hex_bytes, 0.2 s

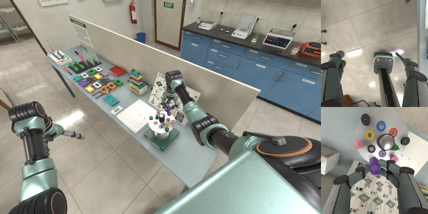R 56 636 577, -5 100 1, -97 -6 24, 15, tips 0 -17 145, 12 15 146, -12 16 146. L -457 586 292, 0 100 0, 87 0 49, 126, tips 0 75 145, 12 -74 147, -12 -74 147. Base. Head -29 47. Camera 907, 0 74 67, 100 0 0

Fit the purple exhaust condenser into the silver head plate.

82E9168867FC7F1794FEC800800800800800800800800800800800800800800800000800800800800800800800800800800800800800800
